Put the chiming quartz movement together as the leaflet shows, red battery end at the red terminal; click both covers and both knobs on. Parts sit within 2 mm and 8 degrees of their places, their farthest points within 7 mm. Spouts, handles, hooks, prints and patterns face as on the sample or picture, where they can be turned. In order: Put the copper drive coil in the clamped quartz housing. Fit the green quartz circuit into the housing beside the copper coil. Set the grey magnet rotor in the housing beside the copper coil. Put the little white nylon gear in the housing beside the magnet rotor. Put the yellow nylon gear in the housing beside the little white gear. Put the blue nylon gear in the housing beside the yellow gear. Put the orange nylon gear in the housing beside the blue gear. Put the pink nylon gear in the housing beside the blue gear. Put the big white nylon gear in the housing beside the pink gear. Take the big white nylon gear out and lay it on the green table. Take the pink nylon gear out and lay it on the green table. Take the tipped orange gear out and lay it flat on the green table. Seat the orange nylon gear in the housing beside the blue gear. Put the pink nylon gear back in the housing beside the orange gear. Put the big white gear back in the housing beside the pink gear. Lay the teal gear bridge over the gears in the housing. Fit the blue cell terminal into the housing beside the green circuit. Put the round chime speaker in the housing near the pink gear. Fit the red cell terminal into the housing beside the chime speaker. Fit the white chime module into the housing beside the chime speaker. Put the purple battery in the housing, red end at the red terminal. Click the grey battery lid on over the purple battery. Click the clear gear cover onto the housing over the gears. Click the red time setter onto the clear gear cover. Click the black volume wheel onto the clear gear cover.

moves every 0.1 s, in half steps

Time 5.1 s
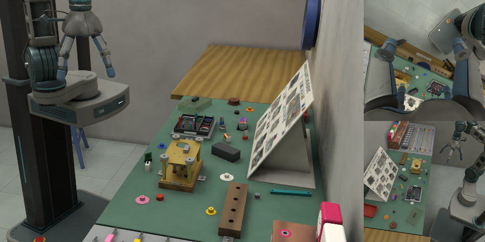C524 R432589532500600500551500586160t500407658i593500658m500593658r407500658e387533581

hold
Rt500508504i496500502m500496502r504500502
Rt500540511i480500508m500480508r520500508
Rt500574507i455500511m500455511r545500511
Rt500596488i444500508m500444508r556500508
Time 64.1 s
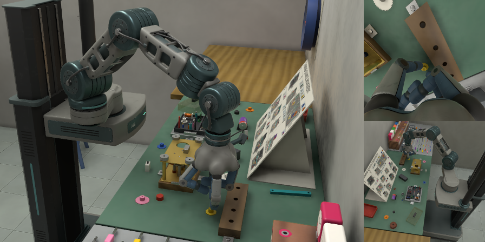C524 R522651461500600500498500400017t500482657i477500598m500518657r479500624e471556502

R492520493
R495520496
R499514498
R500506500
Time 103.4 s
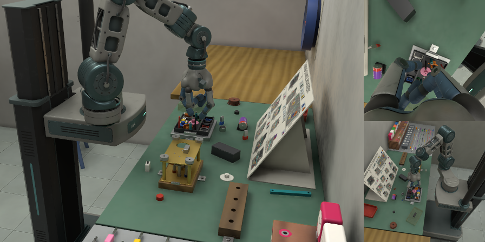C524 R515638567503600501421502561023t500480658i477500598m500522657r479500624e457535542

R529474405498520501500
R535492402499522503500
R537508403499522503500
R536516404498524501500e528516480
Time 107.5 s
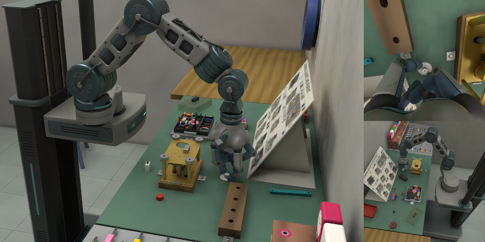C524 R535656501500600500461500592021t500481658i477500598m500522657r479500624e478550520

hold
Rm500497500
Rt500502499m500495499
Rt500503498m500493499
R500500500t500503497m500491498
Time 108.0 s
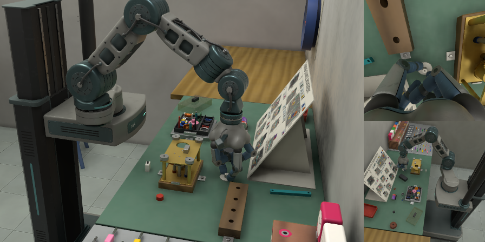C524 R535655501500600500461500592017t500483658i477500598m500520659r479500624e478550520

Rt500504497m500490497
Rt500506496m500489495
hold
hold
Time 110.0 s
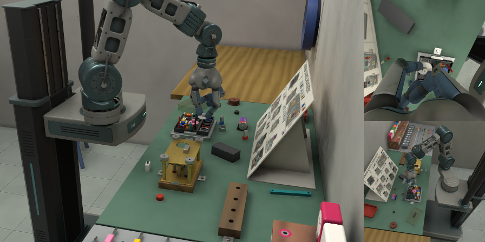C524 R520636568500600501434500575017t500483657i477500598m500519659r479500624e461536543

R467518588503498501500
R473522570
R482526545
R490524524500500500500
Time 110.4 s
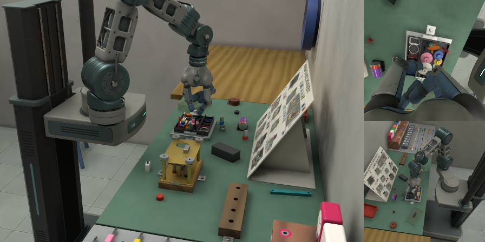C524 R514641583500600501433499574017t500483657i477500598m500519659r479500624e464536548

R496516509
hold
R500502500
hold
hold
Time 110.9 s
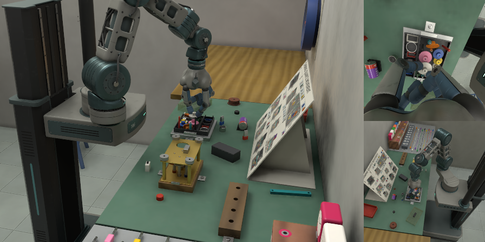C524 R514643584500600501433499574017t500483657i477500598m500519659r479500624e465537549

hold
R502502499504500503500
R502504499505500504500
R501506497
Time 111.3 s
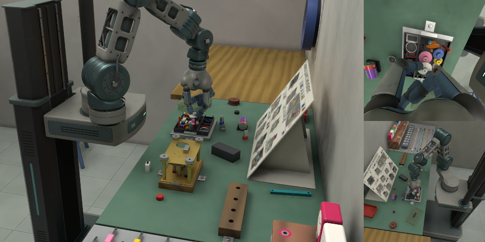C524 R514644584498600503433496574017t500483657i477500598m500519659r479500624e465537549

R500508500
R500508500
R500506500
R500506500
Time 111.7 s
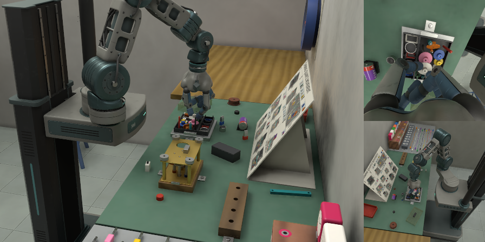C524 R514645584498600503433496574017t500483657i477500598m500519659r479500624e466537549

R500506500
R500506500
R500504500
hold
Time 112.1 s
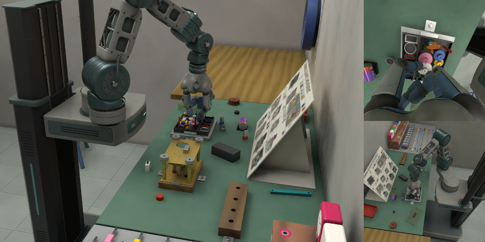C524 R514646584498600503433496574017t500483657i477500598m500519659r479500624e467538550

R500502500
hold
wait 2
Rt500496500m500504499
Rt500494500m500507499
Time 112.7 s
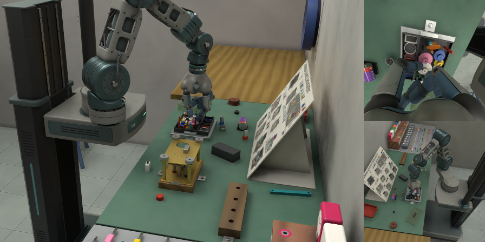C524 R514646584498600503433496574018t500483656i477500598m500519659r479500624e467538550

Rt500493500
Rt500499500m500501499
Rt500502501m500497499
Rm500496499
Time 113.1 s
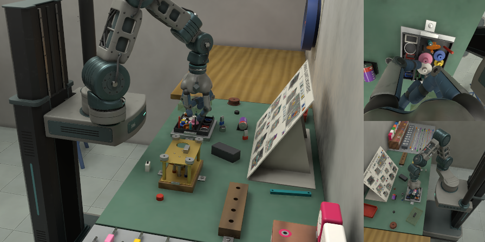C524 R514646584498600503433496574026t500478657i477500598m500524658r479500624e467538550

Rm500497500
Rt500501500m500498500
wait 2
R500500500499500498500
R500500500496500497500
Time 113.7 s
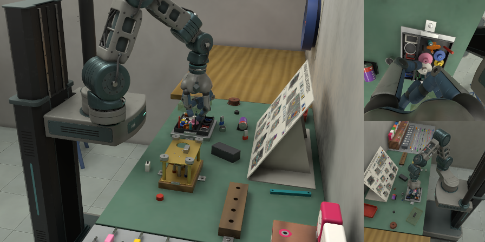C524 R514646584498600503433497574021t500480657i477500598m500520657r479500624e467538550

R499500503496500497500e494504506
R499500503496500497500
hold
hold
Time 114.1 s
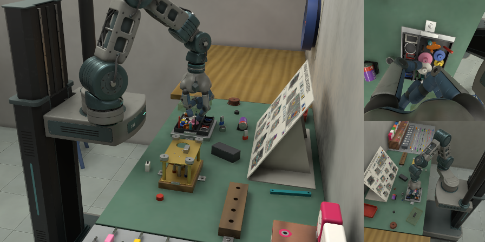C524 R513646584500600501433500574021t500480657i477500598m500520657r479500624e466538551

R500500500498500501500
hold
hold
Rt500504500m500498500
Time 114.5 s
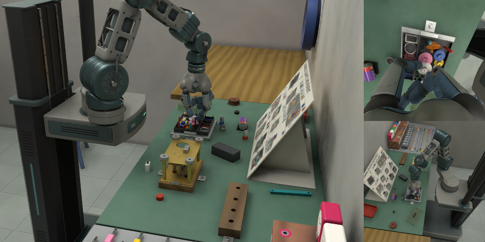C524 R514646584500600500433500574021t500480657i477500598m500520657r479500624e466538551

hold
Rm500498500
Rt500503500m500498500
Rt500504499m500496500
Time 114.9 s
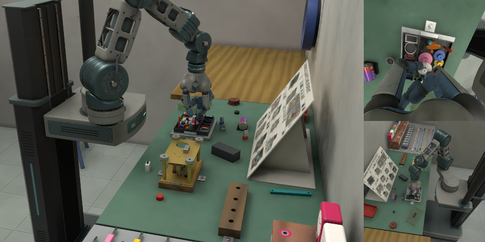C524 R513646584500600500433500574018t500483658i477500598m500520658r479500624e466538551

Rt500504499m500494499
Rt500505498m500492498
Rm500490496
Rt500506497m500489494
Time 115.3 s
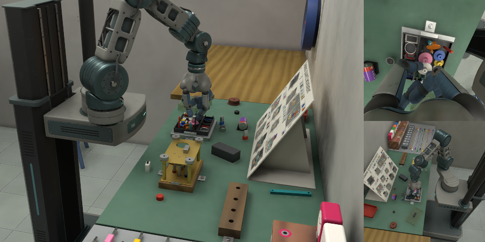C524 R513646584500600500433500574017t500484658i477500598m500520659r479500624e466538551

hold
hold
hold
R500498500
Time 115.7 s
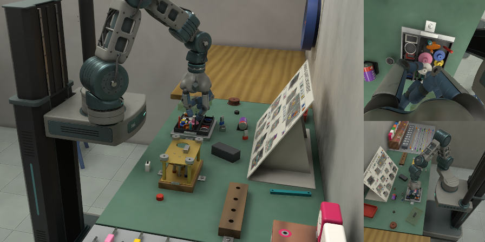C524 R513646584500600500433500574017t500483658i477500598m500520658r479500624e466538551

R500494500
R500492500
R500492500
R500492500
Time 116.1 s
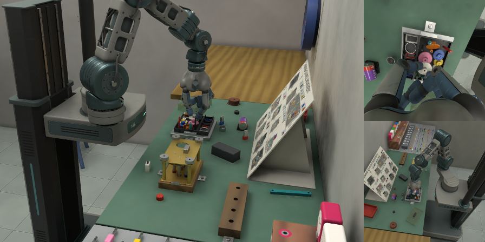C524 R513645584500600500433500574017t500483658i477500598m500520658r479500624e466538551

R500492500
R500492500
R500492500
R500494500
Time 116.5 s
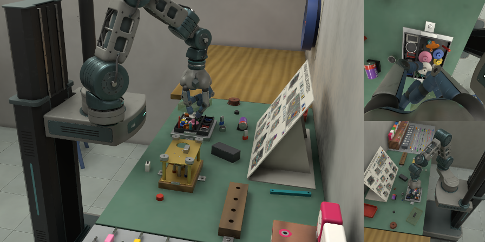C524 R513643584500600500433500574017t500483658i477500598m500520658r479500624e465537550

R500496500
hold
R500498500
hold
hold
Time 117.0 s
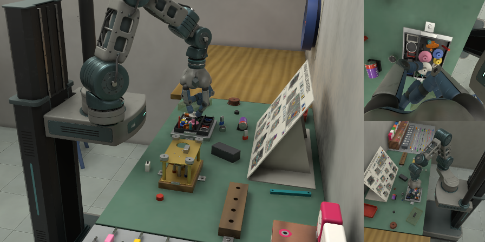C524 R513643584500600500433500574017t500483658i477500598m500520658r479500624e465537550

hold
R505492504
R513486511
R528484525
R540490542
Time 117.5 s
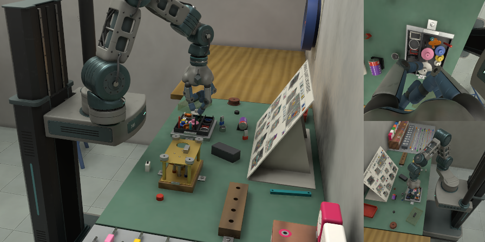C524 R516640587500600500433500574017t500483658i477500598m500520658r479500624e467537551

R550502559499500498500
R552516572
R549532575
R540542571
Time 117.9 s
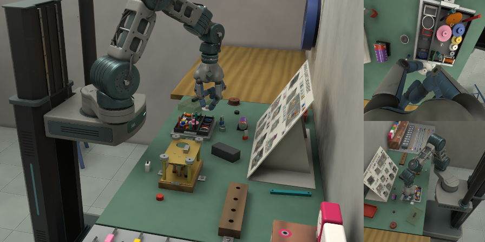C524 R527643600500600499433501574017t500483658i477500598m500520658r479500624e479542561

R529544559e544536549
R519540547
R510536526
R504530511
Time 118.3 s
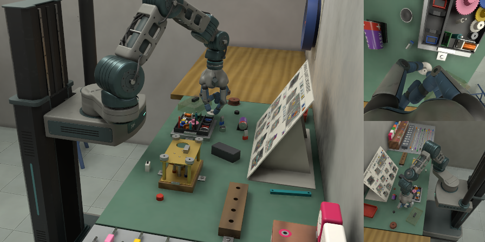C524 R531652610500600499433501574017t500483658i477500598m500520658r479500624e487548569

R501518502
hold
hold
R500500500
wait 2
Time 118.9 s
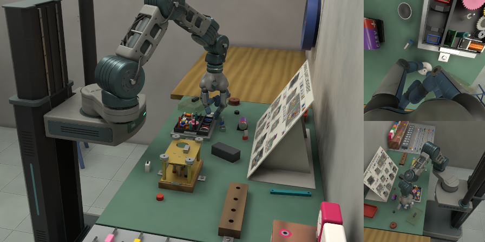C524 R531654611500600499433501574017t500483658i477500598m500520658r479500624e487549570

R500504500
R500506500
R500506500
hold
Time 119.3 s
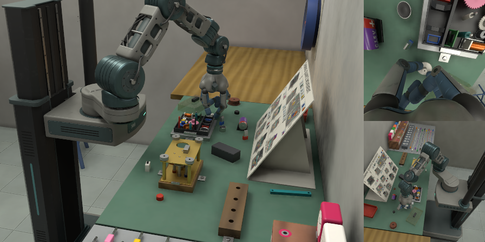C524 R532655611500600499433501574017t500483658i477500598m500520658r479500624e488549570

hold
R500500500
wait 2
Rt500492500m500500499
Rt500489499m500501500
Rt500487499m500501501
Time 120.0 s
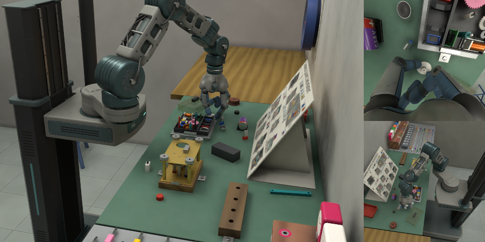C524 R532655611500600499433501574025t500475658i477500598m500519658r479500624e488549571

Rt500499500m500502501
Rt500505500m500502500
Rt500508500
hold
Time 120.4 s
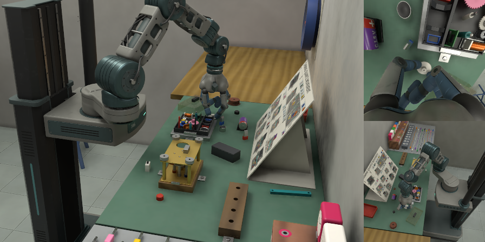C524 R532655611500600499433501574024t500478657i477500598m500521658r479500624e488549571

hold
hold
R499488498
R496474493
R485462474500498500500
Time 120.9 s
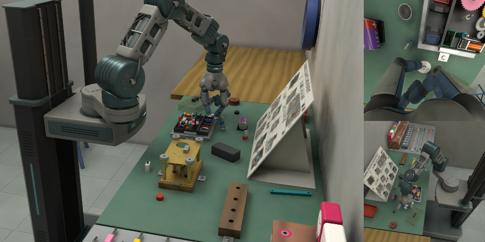C524 R531653610501600499433501574023t500480657i477500598m500521658r479500624e486548569

R472456454
R458454434500498500500
R450456423500496500500
R447464418
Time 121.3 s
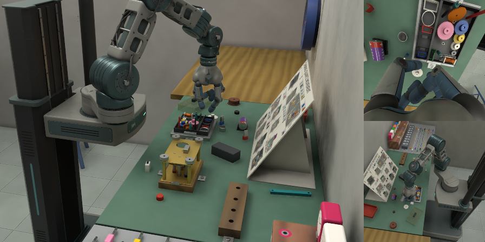C524 R523644598501600500432501573023t500480657i477500598m500521658r479500624e475541558

R448474417499496503500
R457488423499496503500
R468502435
R478510453
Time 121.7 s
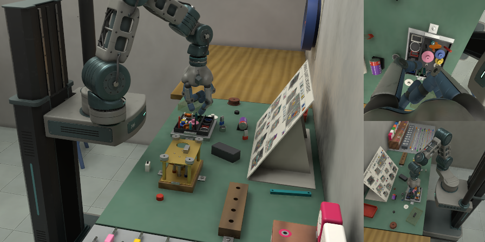C524 R514641582501600500430500571023t500480657i477500598m500521658r479500624e463536548

R488514470498498501500
R495510487
hold
R500500500
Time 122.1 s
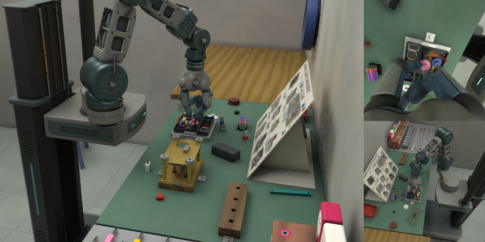C524 R512643578500600499429501571023t500480657i477500598m500521658r479500624e462536547

R500500500
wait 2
R500508500
R500516500
R500522500
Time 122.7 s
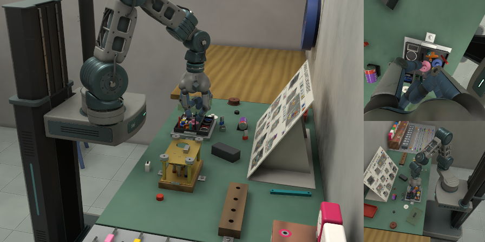C524 R513645578500600499429501571023t500480657i477500598m500521658r479500624e463536548

R500520500
R500512500
R500506500
hold
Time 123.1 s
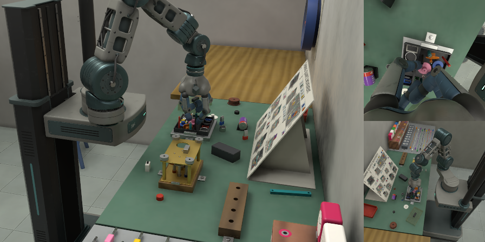C524 R513647578500600499429501571023t500480657i477500598m500521658r479500624e464537548

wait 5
Rt500504500m500494499
hold
hold
Rm500498500
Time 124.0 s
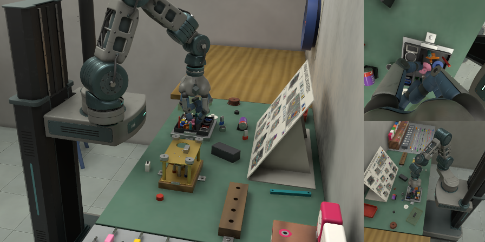C524 R512647578500600499429501571015t500483657i477500598m500517657r479500624e464537548

Rt500501500m500498500
Rt500502500m500497500
Rt500503500m500496499
Rm500495499
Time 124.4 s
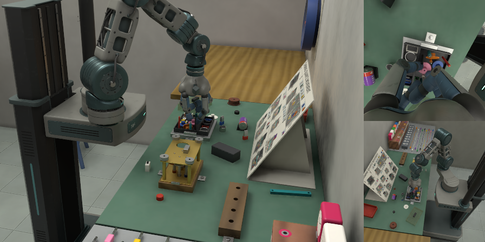C524 R512647578500600499429501571014t500484658i477500598m500517658r479500624e464537548

R500500500t500504499m500495498
Rt500504498m500494497
Rt500504497m500494496
Rt500505496m500495496
hold
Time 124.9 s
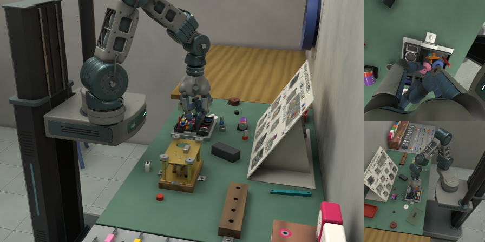C524 R513647578500600499429501571014t500484657i477500598m500517658r479500624e464537548

hold
R500498500
R500496500
R500492500
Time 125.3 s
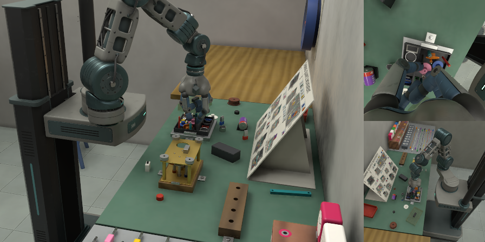C524 R513647578500600499429501571014t500484657i477500598m500518658r479500624e464537548

R498492501
R498492501
R500492500
R500490500503500501500
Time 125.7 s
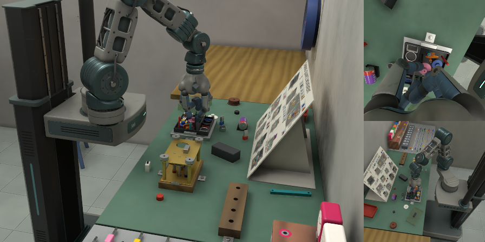C524 R512645578500600499429501571014t500484657i477500598m500517657r479500624e463536548

R500492500
R499494498
R500494500
hold
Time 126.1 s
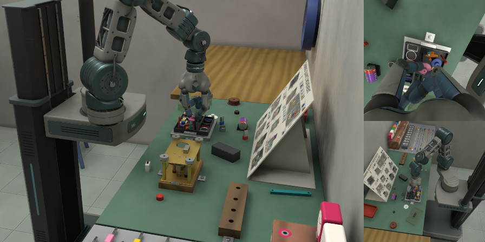C524 R512644578500600500429500571014t500485657i477500598m500517657r479500624e462536547

hold
hold
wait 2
R501484497
R502470495
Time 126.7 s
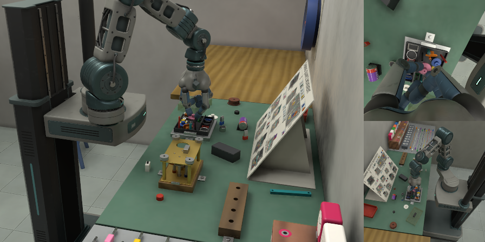C524 R513641578500600501429500571014t500485657i477500598m500517657r479500624e462536547

R502464476
R504472454
R508488429500500500500
R511506413502500499500
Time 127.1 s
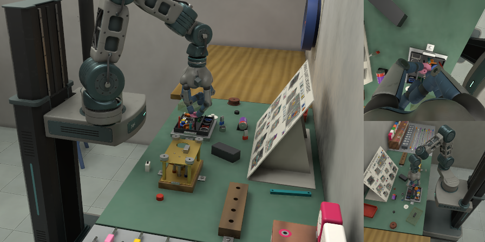C524 R514637567500600501429500571014t500485657i477500598m500518657r479500624e457535542

R510530407
R507550411503500496500e503514485
R504562429
R501562449501500497500
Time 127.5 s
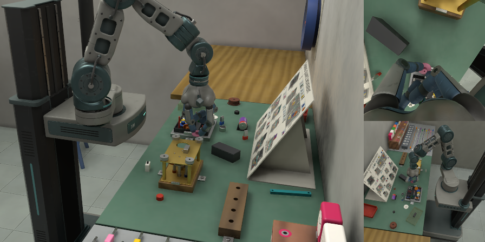C524 R515647550502600503429499570014t500485657i477500598m500518657r479500624e458537539

R501554474
R502542492
R500522500
R501508502
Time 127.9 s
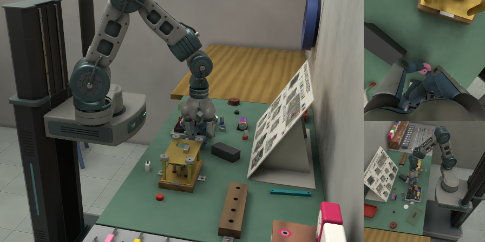C524 R515655548502600503429499570014t500485657i477500598m500518657r479500624e463539538

hold
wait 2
R500502500503500501500
R500504500504500503500
R500502500504500503500
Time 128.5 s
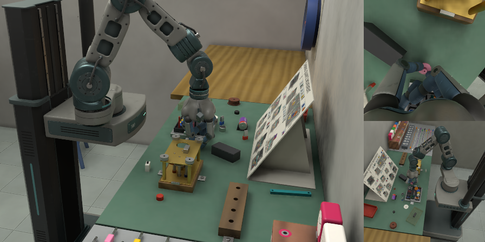C524 R515655548501600504429498571014t500485657i477500598m500518657r479500624e464539538

R500500500
hold
hold
hold
Rt500496500m500504500
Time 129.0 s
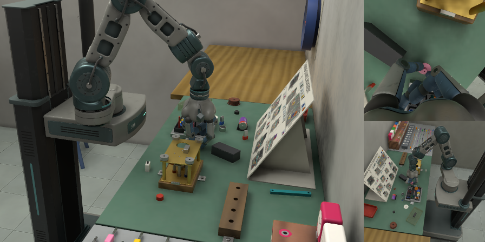C524 R515655548501600505429497570014t500485656i477500598m500518657r479500624e464539538

Rt500494500m500506500
Rt500493500m500507500
Rt500498501m500502500
Rt500501501m500498500
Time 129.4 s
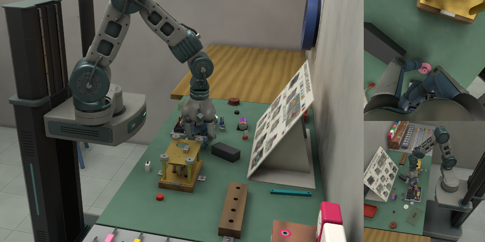C524 R515655548501600505429497570025t500479657i477500598m500523657r479500624e464539538

hold
hold
hold
hold
R498490501501506502500
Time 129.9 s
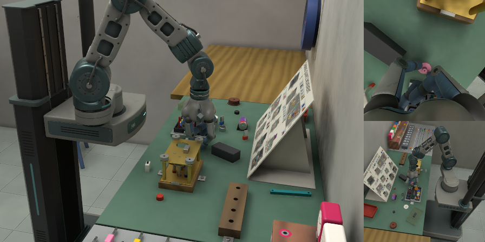C524 R515655548500600505429497571021t500480657i477500598m500520657r479500624e464539538

R497476504503514505500
R494464510505526509500
R492460518505536513500
R489460525509542516500
